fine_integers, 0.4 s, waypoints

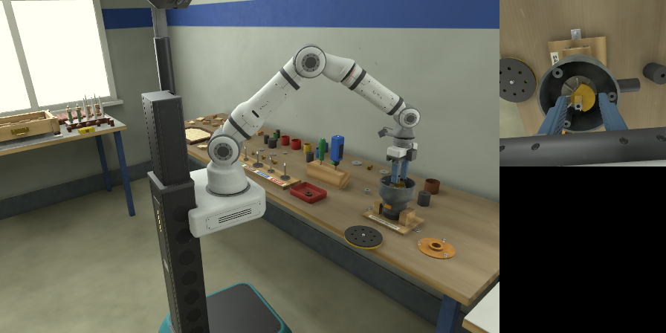R 572 -334 930, 1 -1 -100, 99 14 1, 44. Base. Camera -443 -1104 1484, 44 81 -39, 87 -49 -4
57182,-33419,93002,20561,23605,-11,4425,0,0,0

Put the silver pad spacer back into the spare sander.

58645,-29166,97122,20561,23607,-11,3725,-1,0,-1
